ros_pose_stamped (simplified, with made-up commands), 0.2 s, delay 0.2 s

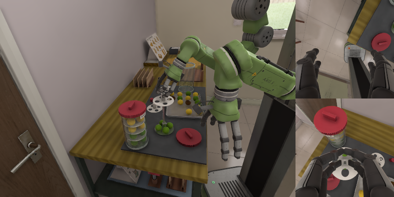R 521 -119 249, 57 3 -82, 6 -100 1, 0, tips 18 -8 142, 18 4 141, -18 14 146, -18 -14 146. L 402 222 246, 0 0 -100, 0 -100 0, 126, tips 18 74 147, 18 -74 147, -18 -74 147, -18 74 147. Base. Camera 646 591 632, -7 -87 -50, -99 13 -8
right_pose: {position: {x: 0.5211, y: -0.1191, z: 0.2492}, orientation: {x: -0.953, y: -0.029, z: -0.302, w: 0.005}}
right_gripper: {position: 0.0000}
right_thumb: {thumb_x: 0.0184, thumb_y: -0.0079, thumb_z: 0.1423}
right_index: {index_x: 0.0184, index_y: 0.0041, index_z: 0.1411}
right_middle: {middle_x: -0.0184, middle_y: 0.0138, middle_z: 0.1459}
right_ring: {ring_x: -0.0184, ring_y: -0.0141, ring_z: 0.1456}
left_pose: {position: {x: 0.4021, y: 0.2223, z: 0.2458}, orientation: {x: 1.000, y: 0.000, z: -0.001, w: 0.000}}
left_gripper: {position: 0.1261}
left_thumb: {thumb_x: 0.0184, thumb_y: 0.0740, thumb_z: 0.1466}
left_index: {index_x: 0.0184, index_y: -0.0741, index_z: 0.1465}
left_middle: {middle_x: -0.0184, middle_y: -0.0741, middle_z: 0.1465}
left_ring: {ring_x: -0.0184, ring_y: 0.0741, ring_z: 0.1465}
base: {forward: 0.0000, left: 0.0000, turn_left: 0.000}

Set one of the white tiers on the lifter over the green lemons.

right_pose: {position: {x: 0.5214, y: -0.1187, z: 0.2279}, orientation: {x: -0.953, y: -0.028, z: -0.302, w: 0.005}}
right_gripper: {position: 0.0101}
right_thumb: {thumb_x: 0.0184, thumb_y: -0.0159, thumb_z: 0.1456}
right_index: {index_x: 0.0184, index_y: 0.0138, index_z: 0.1451}
right_middle: {middle_x: -0.0184, middle_y: 0.0108, middle_z: 0.1449}
right_ring: {ring_x: -0.0184, ring_y: -0.0110, ring_z: 0.1446}
left_pose: {position: {x: 0.4021, y: 0.2223, z: 0.2458}, orientation: {x: 1.000, y: 0.000, z: 0.000, w: 0.000}}
base: {forward: 0.0001, left: 0.0000, turn_left: 0.000}
